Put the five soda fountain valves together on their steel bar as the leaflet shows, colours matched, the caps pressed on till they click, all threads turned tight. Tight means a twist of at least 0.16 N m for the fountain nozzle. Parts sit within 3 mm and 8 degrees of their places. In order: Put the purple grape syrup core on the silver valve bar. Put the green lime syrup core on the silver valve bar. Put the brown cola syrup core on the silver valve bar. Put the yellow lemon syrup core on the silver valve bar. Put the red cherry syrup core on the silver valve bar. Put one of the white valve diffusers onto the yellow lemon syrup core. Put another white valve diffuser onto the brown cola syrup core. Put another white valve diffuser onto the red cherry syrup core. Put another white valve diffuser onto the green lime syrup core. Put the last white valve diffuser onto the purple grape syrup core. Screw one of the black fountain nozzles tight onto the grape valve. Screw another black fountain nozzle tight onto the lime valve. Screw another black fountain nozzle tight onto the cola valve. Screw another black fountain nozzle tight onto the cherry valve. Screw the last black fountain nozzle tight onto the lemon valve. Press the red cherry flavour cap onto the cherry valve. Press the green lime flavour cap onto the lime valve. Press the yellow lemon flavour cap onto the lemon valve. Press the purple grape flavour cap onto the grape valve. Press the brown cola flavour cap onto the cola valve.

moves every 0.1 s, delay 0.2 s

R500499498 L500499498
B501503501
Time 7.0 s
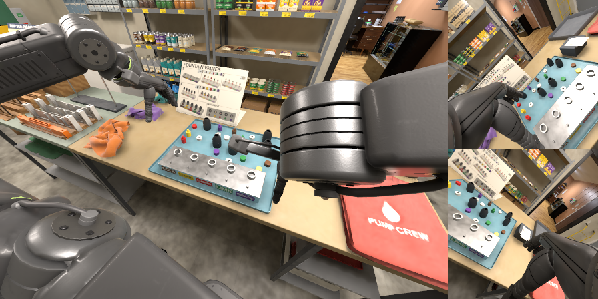C544 R530564298500600500551500586081t513490603i518589604m503590605r489590602l476588586e577489239 L456558352500600500449500414081t513510603i518411604m503411605r489410602l476412586e389529284 E531544

B504511504
R500500500 L500500500 B508522509
B512533513
B515542516
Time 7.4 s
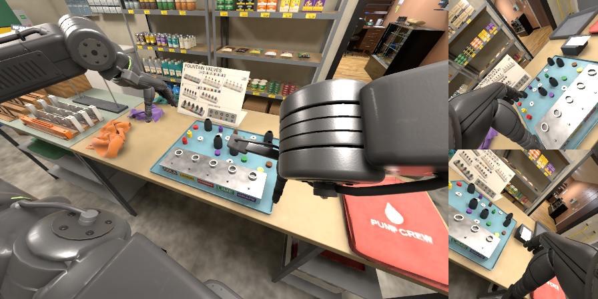C543 R530564298499600500551500586081t513490603i518589604m503590605r489590602l476588586e576490239 L456557352500600500449500414081t513510603i518411604m503411605r489410602l476412586e388529285 E531544

B517549519
B518554521
B519557522
B519557522
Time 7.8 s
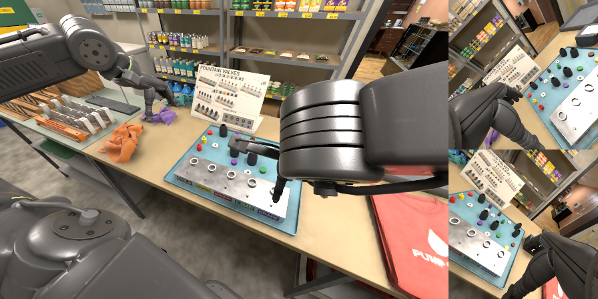C544 R530564298500600500551500586081t513490603i518589604m503590605r489590602l476588586e579490236 L456558352500600500449500414081t513510603i518411604m503411605r489410602l476412586e391529283 E531544

B519555521
B517551520
B515545517
B513536514
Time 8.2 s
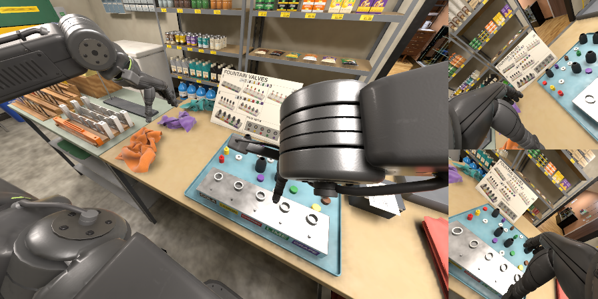C544 R530564298500600500551500586081t513490603i518589604m503590605r489590602l476588586e577489238 L457558352501600500449500414081t513510603i518411604m503411605r489410602l476412586e389529283 E531544

B510526510
B505515506
hold
hold
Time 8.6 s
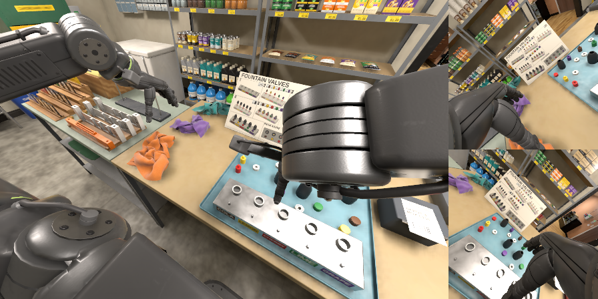C544 R531564297500600500551500586081t513490603i518589604m503590605r489590602l476588586e579489237 L457558352501600500449500414081t513510603i518411604m503411605r489410602l476412586e390529282 E531544

L501498497
hold
hold
hold
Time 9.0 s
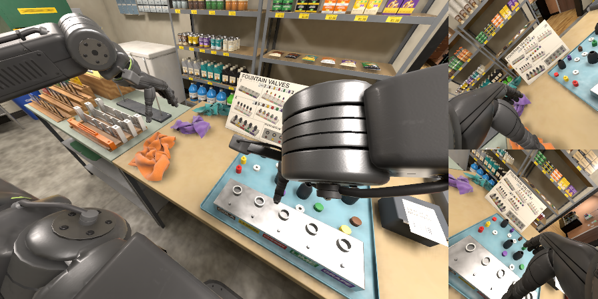C544 R530564298500600500551500586081t513490603i518589604m503590605r489590602l476588586e577490240 L456557352500600500449500414081t513510603i518411604m503411605r489410602l476412586e388529285 E531544

hold
hold
hold
hold
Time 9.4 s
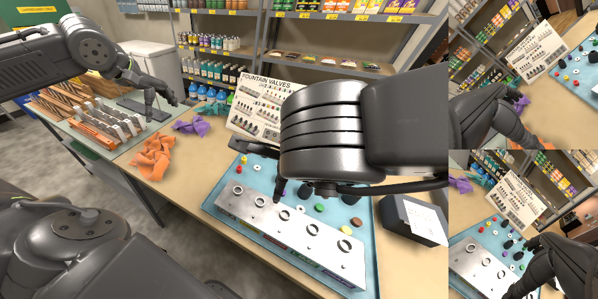C544 R530564298500600500551500586081t513490603i518589604m503590605r489590602l476588586e577489239 L457558352500600500449500414081t513510603i518411604m503411605r489410602l476412586e389529284 E531544

hold
E494502
E473508
E442517
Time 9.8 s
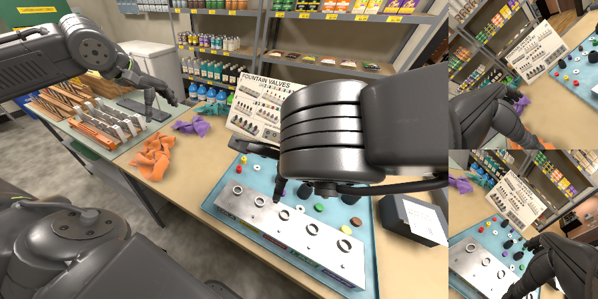C544 R530564298500600500551500586081t513490603i518589604m503590605r489590602l476588586e577489239 L456558352500600500449500414081t513510603i518411604m503411605r489410602l476412586e388529283 E530544

E412526
E397530
E402528
E429521
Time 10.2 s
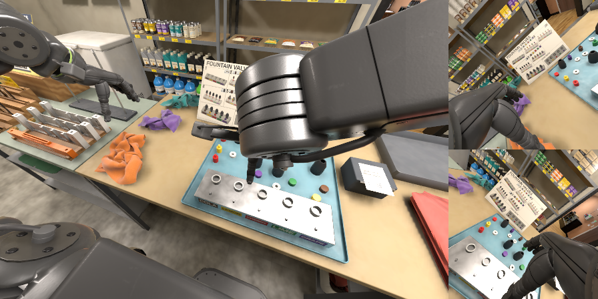C548 R513563304500600500528500596081t513490603i518589604m503590605r489590602l476588586e572488259 L428556338500600500472500404081t513510603i518411604m503411605r489410602l476412586e379527256 E516548

hold
hold
hold
hold
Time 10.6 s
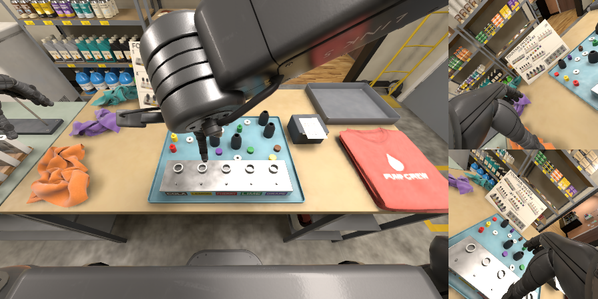C553 R490561306500600500499500600081t513490603i518589604m503590605r489590602l476588586e561486280 L399555313500600500502500400081t513510603i518411604m503411605r489410602l476412586e377526220 E499553

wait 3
R501500498499500501500
R498503495496502504500
R492507489489505509500e501503504
R485510481481509515500e501505506
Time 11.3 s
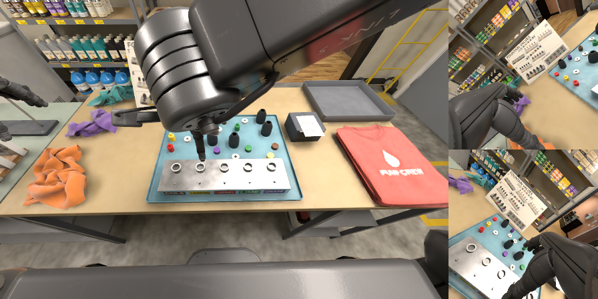C553 R490561305498600498499502600081t513490603i518589604m503590605r489590602l476588586e561487281 L398555313500600500502500400081t513510603i518411604m503411605r489410602l476412586e377526219 E499553

R477511473473513522500e503507509
R468507466465519529500e505510514
R459499463456526535500e507513517
R451486466448534540500e508517519
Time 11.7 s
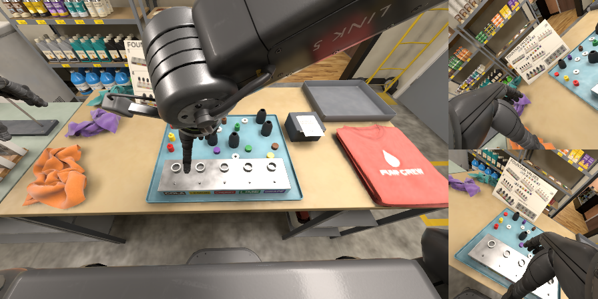C553 R481565296473592472509531595081t513490603i518589604m503590605r489590602l476588586e561489284 L399555313501600500502500400081t513510603i518411604m503411605r489410602l476412586e377526219 E499553

R445471475441543543500e509520521
R444455494434551544500e511523523
R448444519428558545500e512526524
R459441550423565544500e513529524
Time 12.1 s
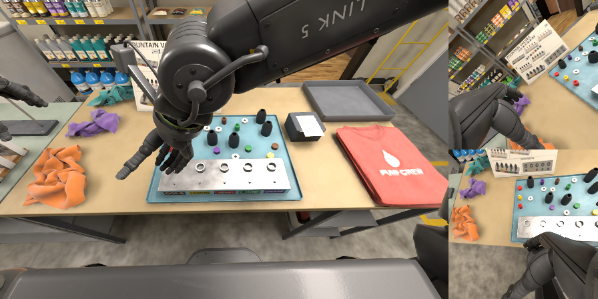C553 R460555286419536454513588545081t513490603i518589604m503590605r489590602l476588586e564495290 L398555313500600500502500400081t513510603i518411604m503411605r489410602l476412586e377526219 E499553

R476449580419571542500
R499466604415575540500
R522492615412577538500e511534522
R542519611409579537500e509534521
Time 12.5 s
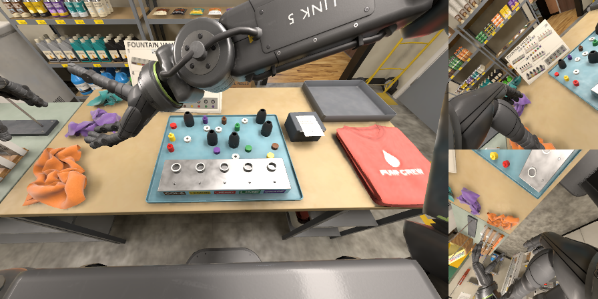C553 R448535312409476534463583459081t513490603i518589604m503590605r489590602l476588586e567504298 L399554313500600500502500400081t513510603i518411604m503411605r489410602l476412586e377526219 E499553

R555543593407578537500e506532519
R557557565410575537500e502529516
R551559537418569537500e499523512
R541553514429564534500e497519510
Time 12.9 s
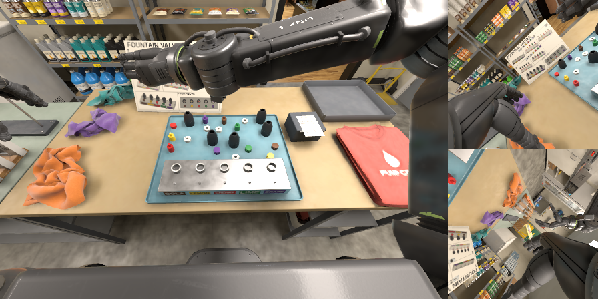C553 R467548349480533592402502478081t513490603i518589604m503590605r489590602l476588586e570515304 L398555313500600500502500400081t513510603i518411604m503411605r489410602l476412586e377526218 E499553

R532544499440558530500e496515508
R525536491450553526500e495513507
R519529487458547521500e496513506
R515522486466540516500e496511505
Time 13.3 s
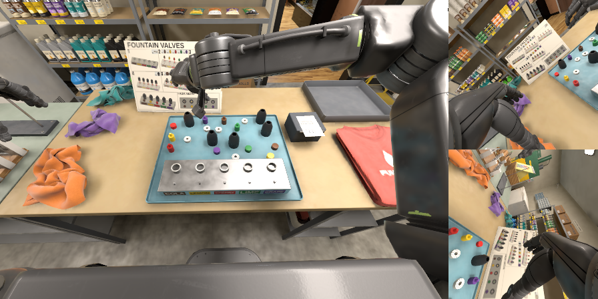C553 R480567350508590543422479558081t513490603i518589604m503590605r489590602l476588586e570521307 L398555312500600500502500400081t513510603i518411604m503411605r489410602l476412586e377526218 E499553

R511516486473533512500e496507503
R508511488480525508500
R505507492487516505500
R503503495494508502500
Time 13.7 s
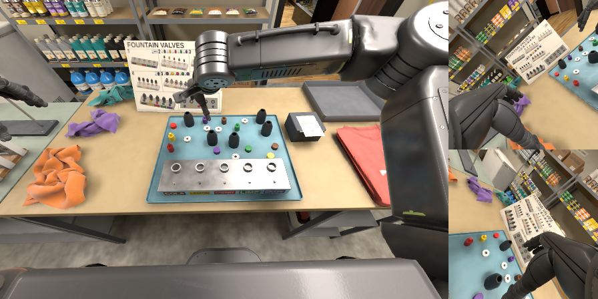C553 R484574345502600506457496590081t513490603i518589604m503590605r489590602l476588586e569524308 L398554312500600500502500400081t513510603i518411604m503411605r489410602l476412586e377526219 E499553

hold
hold
hold
R501499499500500500500
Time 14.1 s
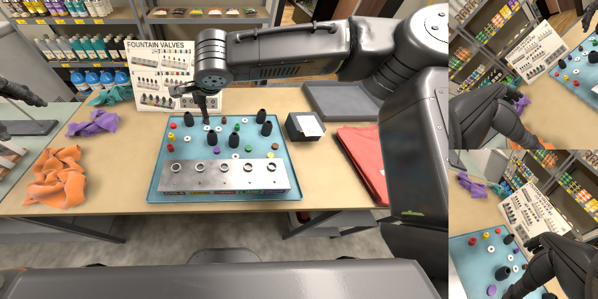C553 R485575343500600500464500593081t513490603i518589604m503590605r489590602l476588586e568525309 L398554312500600500502500400081t513510603i518411604m503411605r489410602l476412586e377526219 E499553

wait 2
Ri501500500r500489501l500497502
Ri502500500m501500500r500467495l501480506
Rm502500500r501449473l505453495
Rr502460457l506450470
Rr502480464l504470461
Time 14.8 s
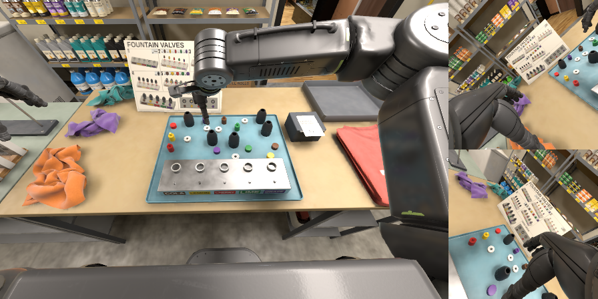C553 R485575343500600500464500593081t513490603i519589604m504590605r490564600l477573591e568525309 L398554312500600500502500400081t513510603i518411604m503411605r489410602l476412586e377526219 E499553

Rr501496483l501493473
Rl500501489
Rt500501500i500497501m500499500r500500496l500501496
R500499507500499500500t500506501i500491501m500493500
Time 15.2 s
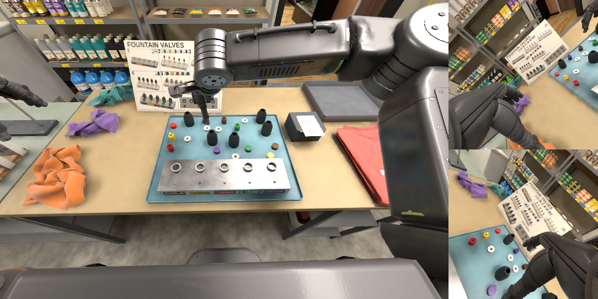C553 R485575343500600500464500593081t513489603i520589604m505590605r492533560l482532554e568525309 L398554312500600500502500400081t513510603i518411604m503411605r489410602l476412586e377526219 E499553

R499499519500498500500t500512501i500486501m500488500
R496500536500497500500t500515501i500488500m500488500
R494500550500496500500t500513500i500489500m500488500
R493500562500494500500t500506500i500496500m500489500e475515508
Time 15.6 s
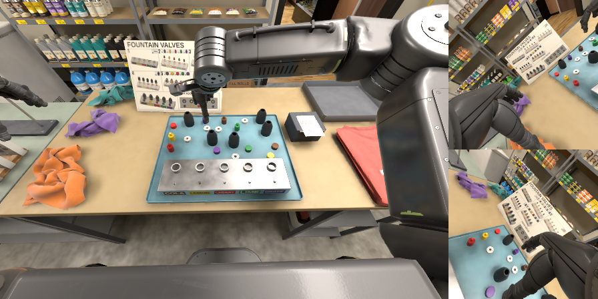C553 R484575348500600500462500593068t513499604i520577606m505580605r492533556l482533551e567526310 L398554313500600500502500400081t513510603i518411604m503411605r489410602l476412586e377526219 E499553

R492500569501493501500t500506500i500496500m500495500e466517509
R491506572502493501500t500503500i500499500m500500499
R491515570502494501500t500513499i500494499m500497499r500500498l500500499
R494534556502495500500t500501500i500499500m500498500r500501500
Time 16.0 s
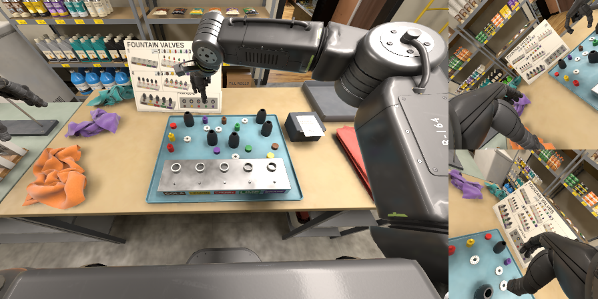C553 R481575369501600498456502590048t513509605i520570606m505570605r492533556l482533550e556533313 L398555312500600500502500400081t513510603i518411604m503411605r489410602l476412586e377525218 E499553

R497553537
R499563519r500500501
R501563507
R501552501
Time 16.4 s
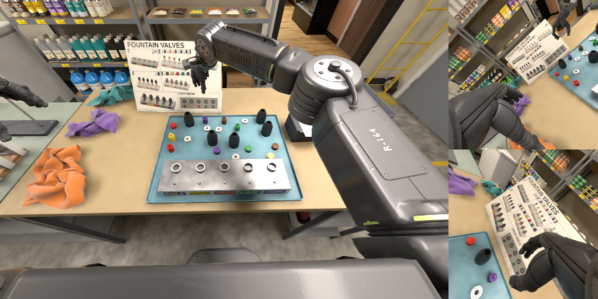C553 R479589388501600498451502587043t513512605i520568605m505568605r492534556l482533550e542546313 L399555312500600500502500400081t513510603i518411604m503411605r489410602l476412586e377525218 E499553

R502540499501500501500
R501525499
R501514499
hold
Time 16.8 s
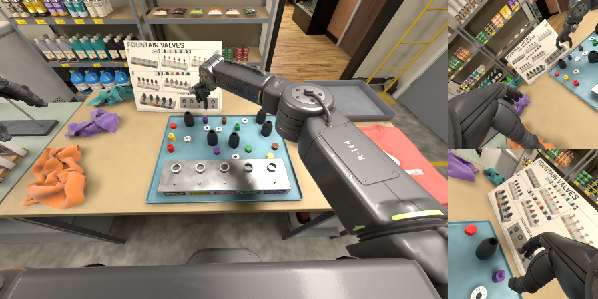C553 R479605389500600500451501587045t513511605i520568606m505568605r492534556l482533550e540554313 L399555312500600500502500400081t513510603i518411604m503411605r489410602l476412586e377525218 E499553

hold
R501500498
hold
hold
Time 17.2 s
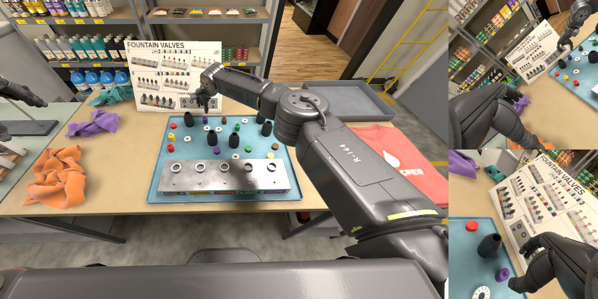C553 R479609389500600500450500587045t513511605i520568606m505568605r492534556l482533550e540556313 L399555312500600500502500400081t513510603i518411604m503411605r489410602l476412586e377526218 E499553

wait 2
R502498498
hold
R503498498
hold
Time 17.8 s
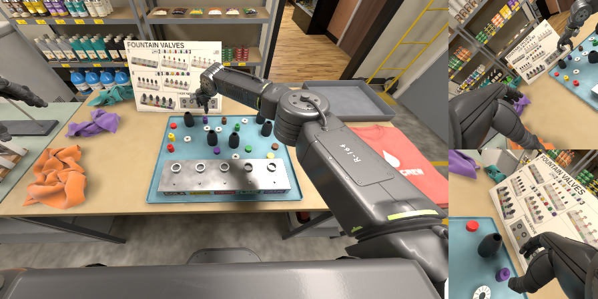C553 R479609389500600500450500587045t513511605i520568606m505568605r492534556l482533550e540556313 L399555312500600500502500400081t513510603i518411604m503411605r489410602l476412586e377526218 E499553

hold
R501499498
hold
R501502498t500504500i500497500m500497500
R502512498t500505500i500495500m500495500
R502524498t500505500i500495500
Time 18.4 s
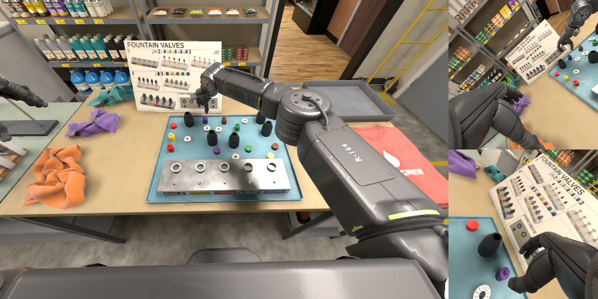C553 R479609389500600500450500587045t513511605i520568606m505568605r492534556l482533550e541556313 L399555312500600500502500400081t513510603i518411604m503411605r489410602l476412586e377526218 E499553

R502532498t500501500i500499500m500499500
R502534498t500511498i500495499m500495499r500500499
R501527498t500502500i500498500m500498500
R501517498t500508498i500495499m500496499
